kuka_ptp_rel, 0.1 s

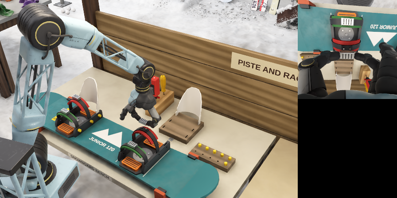R joints 56 13 22 123 -4 46 -105, 469 -285 238, 1 5 -100, 29 96 5, 38, tips 0 -32 157, 30 101 174, 0 29 160, -30 100 174. Torso joints 544. Base. Camera -652 -810 1239, 75 33 -58, 36 -93 -6

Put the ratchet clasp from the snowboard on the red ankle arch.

PTP_REL {A1 -0.02, A2 0.11, A3 -0.03, A4 0.09, A5 -0.06, A6 -0.19, A7 0.03}
GRIP(22.9)
